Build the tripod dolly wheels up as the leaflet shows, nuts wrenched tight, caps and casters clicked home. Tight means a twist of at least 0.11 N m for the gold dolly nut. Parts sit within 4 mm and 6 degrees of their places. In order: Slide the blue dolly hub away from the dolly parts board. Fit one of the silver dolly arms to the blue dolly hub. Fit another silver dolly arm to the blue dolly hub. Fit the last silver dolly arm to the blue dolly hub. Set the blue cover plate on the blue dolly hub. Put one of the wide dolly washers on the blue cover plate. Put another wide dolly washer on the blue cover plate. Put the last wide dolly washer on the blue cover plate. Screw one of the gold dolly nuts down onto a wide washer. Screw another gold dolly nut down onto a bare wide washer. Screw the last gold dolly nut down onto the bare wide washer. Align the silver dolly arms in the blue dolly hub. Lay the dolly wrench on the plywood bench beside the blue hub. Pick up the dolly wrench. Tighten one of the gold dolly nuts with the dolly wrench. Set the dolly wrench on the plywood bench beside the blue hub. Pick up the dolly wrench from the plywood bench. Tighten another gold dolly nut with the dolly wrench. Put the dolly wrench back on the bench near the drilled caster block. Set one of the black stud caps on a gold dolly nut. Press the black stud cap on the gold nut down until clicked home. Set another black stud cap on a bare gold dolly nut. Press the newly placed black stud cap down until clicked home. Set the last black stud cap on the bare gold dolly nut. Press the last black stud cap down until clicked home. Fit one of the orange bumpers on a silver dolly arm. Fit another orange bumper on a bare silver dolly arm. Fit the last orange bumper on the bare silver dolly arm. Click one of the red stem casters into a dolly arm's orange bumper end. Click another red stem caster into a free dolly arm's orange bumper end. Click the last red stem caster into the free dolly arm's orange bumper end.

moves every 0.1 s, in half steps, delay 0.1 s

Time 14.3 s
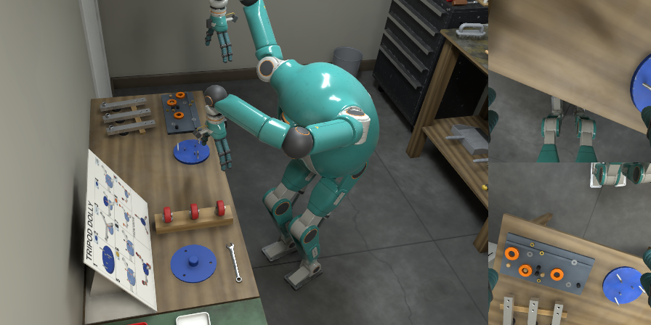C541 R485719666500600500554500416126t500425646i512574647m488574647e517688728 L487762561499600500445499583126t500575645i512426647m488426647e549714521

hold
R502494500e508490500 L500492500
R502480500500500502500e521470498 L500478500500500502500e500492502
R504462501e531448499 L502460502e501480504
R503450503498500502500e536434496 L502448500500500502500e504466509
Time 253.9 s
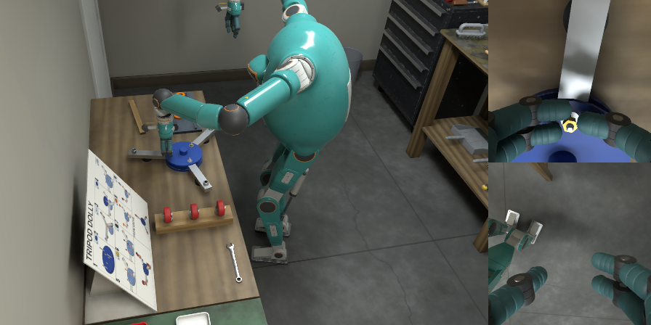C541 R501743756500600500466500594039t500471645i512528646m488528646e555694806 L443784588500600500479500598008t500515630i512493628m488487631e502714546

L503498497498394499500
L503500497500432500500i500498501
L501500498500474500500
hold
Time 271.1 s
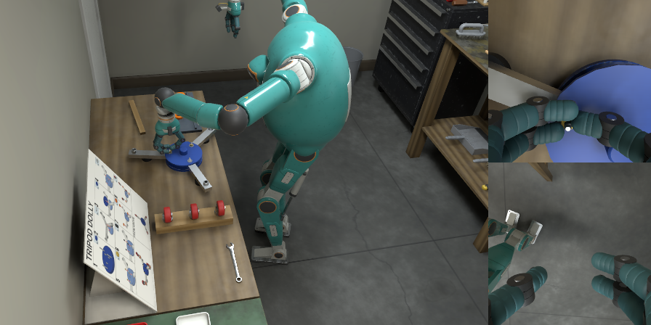C541 R501743756500600500466500594039t500471645i512528646m488528646e555694806 L444785590500600500593500537000t500510630i512498628m488488632e502714546

L492502499500408500500t500502500i500498500m500498500
L493502497498388499500t500503500i500496500m500496500
L495502496498386499500t500503500i500496500m500496500
L498502495498386499500i500494501
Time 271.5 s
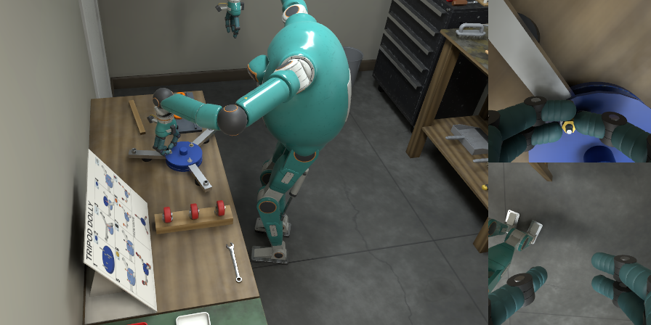C541 R500743756500600500466500594039t500471645i512528646m488528646e555694806 L443785590500600500551500586005t500513630i512496628m488486632e501714547

L501500494500384500500i500494502m500501500
L501500494500384500500t500500499i500494502m500502499
L501500494498384499500i500496502
L502500495498386499500e503494499
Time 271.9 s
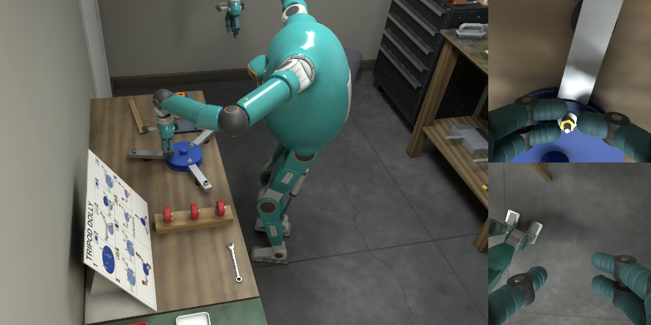C541 R501743756500600500466500594039t500471645i512528646m488528646e555694806 L443785589500600500469500595010t500514630i512489629m488486631e502715546

L504500495498392499500
L502500496500434500500
L501504498500476500500
Li500499500
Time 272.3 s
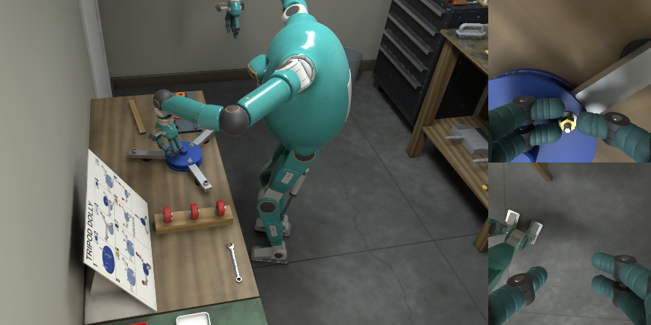C541 R501743756500600500466500594039t500471645i512528646m488528646e555694806 L443785588500600500420500560010t500514629i512488630m488486631e503714546

hold
Lt500496500i500504500m500505499
L501500503500502500500t500495500m500501499
Li500505500
L501500503500504500500t500496500i500505500m500499500
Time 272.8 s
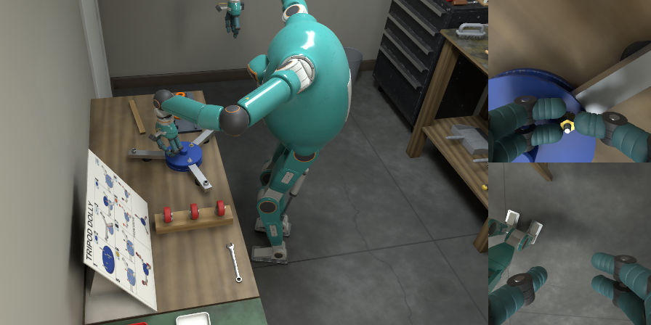C541 R501743756500600500466500594039t500471645i512528646m488528646e555694806 L443785588500600500420500560006t500511629i512490630m488488631e503714546

L501500503500514500500t500501500i500502500
L499500502500550500500t500499498i500501499m500503499
L498500504500590500500
L498500505500608500500t500497499i500501499m500504499
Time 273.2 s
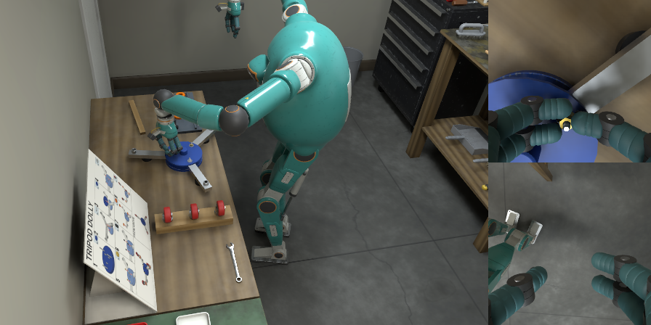C541 R501743756500600500466500594039t500471645i512528646m488528646e555694806 L443785588500600500431500573003t500510629i512494630m488487631e502714546

L498500505502612501500t500497498
L500498504502614501500t500496498i500502499m500505498
L500498504502614501500
L500498504500614500500t500495497i500502499m500506497
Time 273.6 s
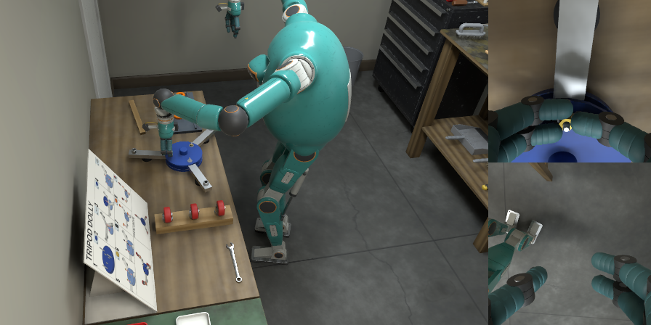C541 R501743756500600500466500594039t500471645i512528646m488528646e555694806 L443785590500600500506500600002t500510629i512494629m488487631e502715546

L500498504500614500500i500502499e497492501
L503498503502614501500t500494496i500502499m500507496
L503498503502604501500t500493496i500502499
L501498503500566500500i500502499m500508496
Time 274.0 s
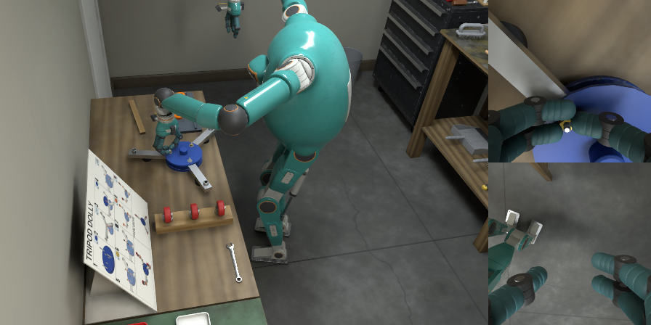C541 R501743756500600500466500594039t500471645i512528646m488528646e555694806 L444785590500600500579500562001t500510629i512497628m488487631e502714546

L499498502500526500500t500492495
Lm500509496
Li500501500
Lt500494497m500507497
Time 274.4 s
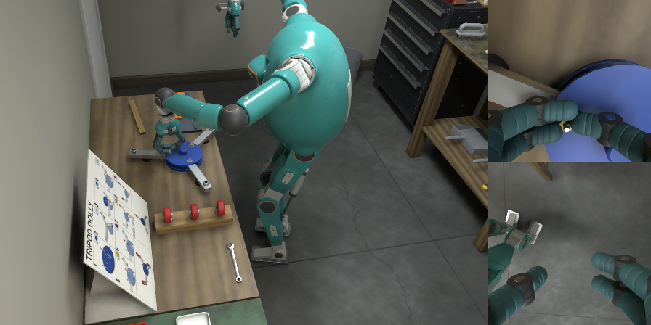C541 R501743756500600500466500594039t500471645i512528646m488528646e555694806 L444785591500600500593500536000t500509630i512498628m488487631e502714546

L496500500502496501500t500498499m500502499
L494500499502488501500t500501500i500499500m500499500
L492500499500450500500t500502500i500497500m500497500
L493500497498408499500t500503499i500496500m500495500
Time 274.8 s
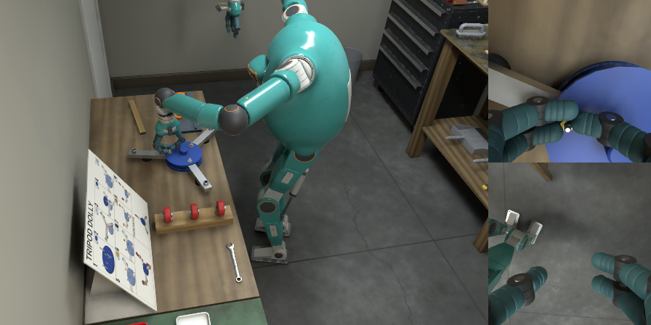C541 R501743756500600500466500594039t500471645i512528646m488528646e555694806 L444785591500600501592500539000t500510630i512498628m488488631e502714546

L495500496498388499500t500503499i500496500m500498500
L498502495498386499500m500501500
L498502495498384499500i500494501
L498500495500386500500i500494502m500502499
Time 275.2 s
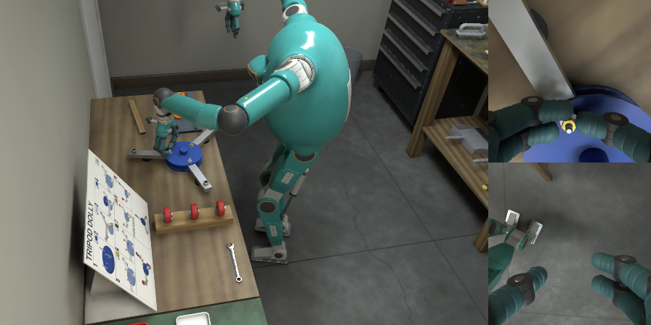C541 R501743756500600500466500594039t500471645i512528646m488528646e555694806 L443785590500600500541500591007t500513629i512494628m488485631e501715546

L501500494500386500500i500495502
L501500494498386499500e503492497
L502500495498386499500i500498501m500501500
L502498496498394499500
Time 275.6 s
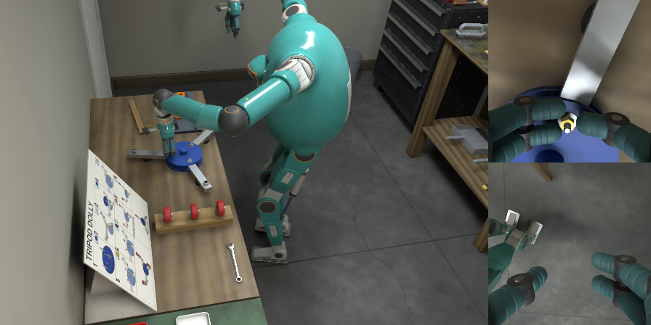C541 R501743756500600500466500594039t500471645i512528646m488528646e555694806 L443785589500600500469500595009t500514629i512489630m488486631e502714546

L503500499500432500500
L500500500500474500500
hold
L500500500
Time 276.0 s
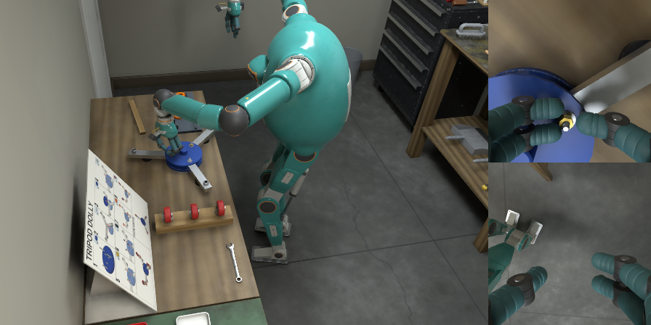C541 R501743756500600500466500594039t500471645i512528646m488528646e555694806 L443785588500600500419500559010t500514629i512487630m488487631e502714546

Lt500496500i500504500
L503500499500502500500t500495500
Li500505500
L502500501502504501500t500496500i500505500
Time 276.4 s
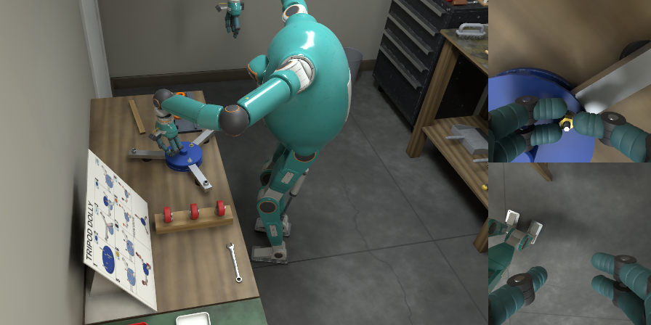C541 R501743756500600500466500594039t500471645i512528646m488528646e555694806 L443785588500600500420500560005t500510629i512490630m488487631e502714546

L502502501500514500500t500501500i500505500
L499502502500550500500t500500499i500500499m500502499
L498502504500590500500t500497497i500500498m500504498
L498500504502610501500t500494496i500502498m500506497
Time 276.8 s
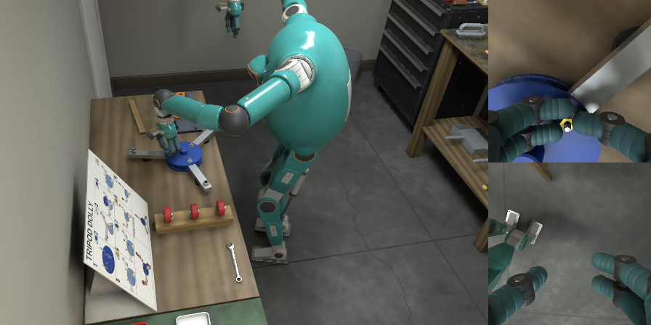C541 R501743756500600500466500594039t500471645i512528646m488528646e555694806 L443785588500600500438500578003t500511629i512494630m488487631e502714546

L499500506502614501500i500503498
L500500504500612500500t500493496
L500500504500614500500m500507497
L502500505502616501500t500492495i500502499
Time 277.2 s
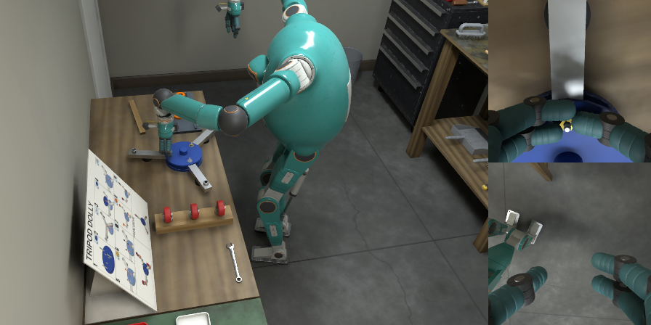C541 R501743756500600500466500594039t500471645i512528646m488528646e555694806 L443785590500600500516500599002t500510629i512496628m488487631e502715546

L503500503502614501500m500508496e501492498
L504500502502612501500
L504500502502606501500
L502500501500568500500
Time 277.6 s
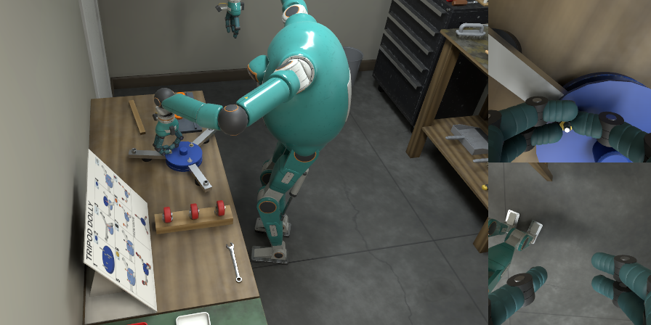C541 R501743756500600500466500594039t500471645i512528646m488528646e555694806 L444785590500600500584500554000t500510630i512498627m488487631e502714546

L498500499500524500500
hold
hold
L496500498500496500500t500494496m500506497
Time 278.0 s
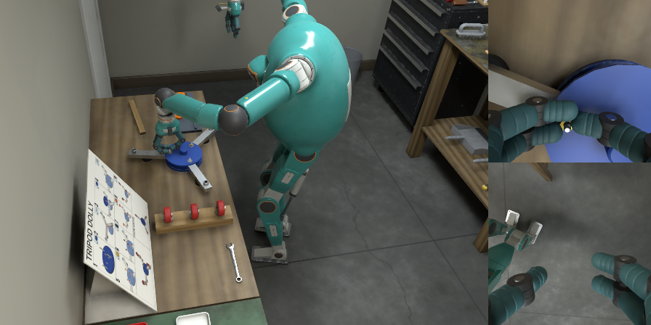C541 R501743756500600500466500594039t500471645i512528646m488528646e555694806 L444785591500600500594500535000t500510630i512498627m488487631e502714546

L494500499499486502500t500498499m500502499
L492500499499448502500t500501500i500499500m500499500
L491500496500408500500t500502500i500497500m500497500
L494500495500390500500t500503499i500496500m500496500
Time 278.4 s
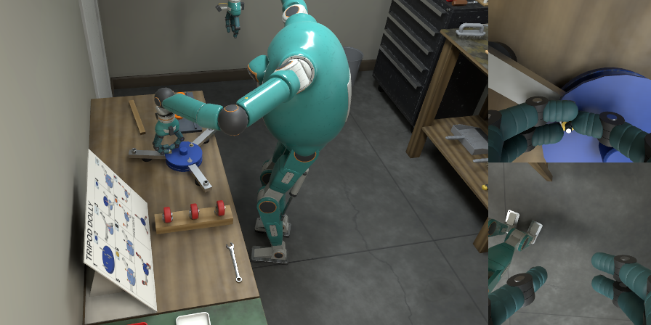C541 R501743756500600500466500594039t500471645i512528646m488528646e555694806 L443785590499600500582501557002t500511630i512498627m488488631e502714546

L496502494500384500500m500499500
L498500495498386499500m500501500
L500500496498384499500t500501500i500495502m500502500
L500500496500386500500i500494502e503494499
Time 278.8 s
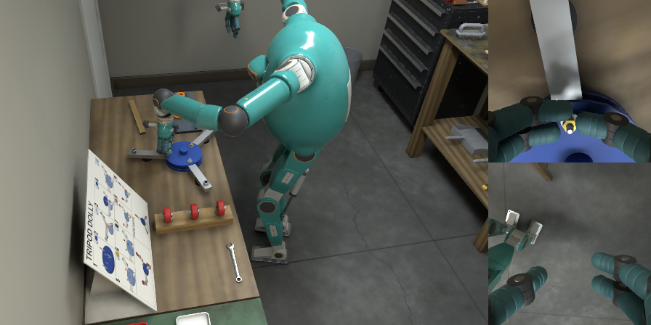C541 R501743756500600500466500594039t500471645i512528646m488528646e555694806 L442785589500600499511501599007t500513629i512494627m488486631e502715546

L502500495500386500500i500495503
L502498495500384500500i500496502
L504504495499392497500
L501500498498432499500
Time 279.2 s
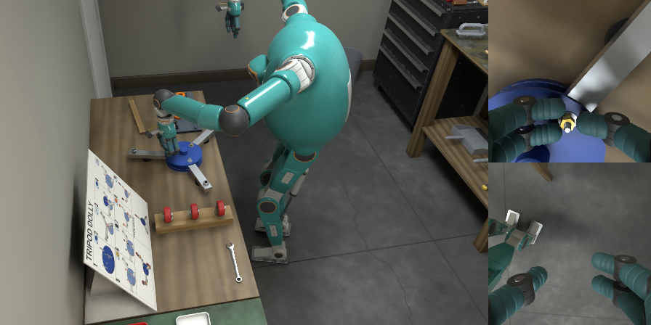C541 R501743756500600500466500594039t500471645i512528646m488528646e555694806 L443785588500600500432500574009t500514629i512488630m488487631e502714546

L500500500500476500500
hold
hold
L500500500500502500500t500496500i500504500m500504500
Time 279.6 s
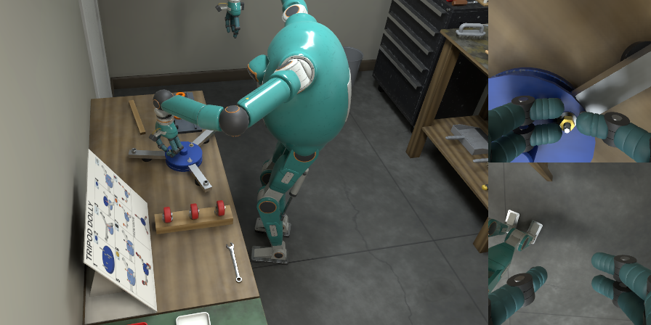C541 R501743756500600500466500594039t500471645i512528646m488528646e555694806 L443785588500600500419500559010t500514629i512487630m488487631e502715546

L502500501500504500500t500495500m500505500
L502500501500504500500t500495500i500505500m500501500
L500500500500512500500t500499500i500505500m500499499
L499500502500550500500t500501500
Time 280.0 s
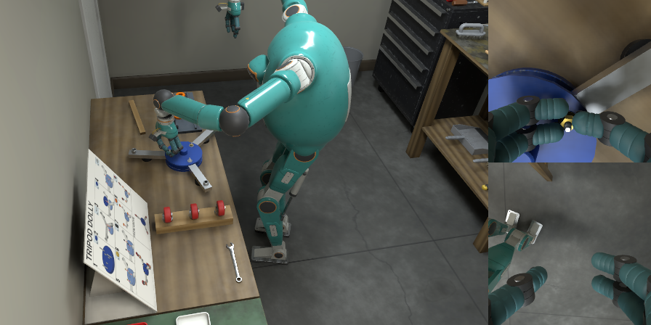C541 R501743756500600500466500594039t500471645i512528646m488528646e555694806 L443785588500600500421500561004t500511630i512492630m488488632e503714546

L498500504500590500500t500499499i500500499m500503499
L498500505502610501500t500496497i500501498m500505498
L498500505502614501500t500493496i500502498m500507498
L499500506502616501500t500493495i500504498m500507496
